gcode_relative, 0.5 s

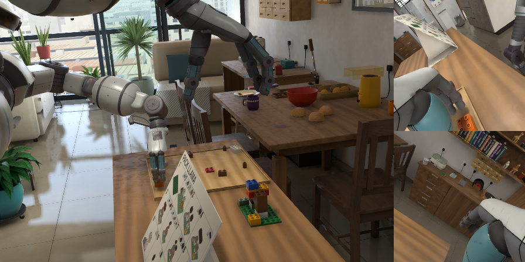R 602 -348 503, 0 0 -100, 100 0 0, 119, tips 21 -14 152, 30 130 154, 6 130 155. L 518 365 51, 0 -1 -100, 4 100 -1, 46, tips 21 -25 153, 33 -91 155, 9 -91 154. Base. Camera 391 -1149 684, 17 94 -30, 98 -21 -7

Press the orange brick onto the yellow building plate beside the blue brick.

T2 G91 G1 X-0.1 Y-0.4 Z-16.8 A0.0 B0.0 C0.0 S45.6
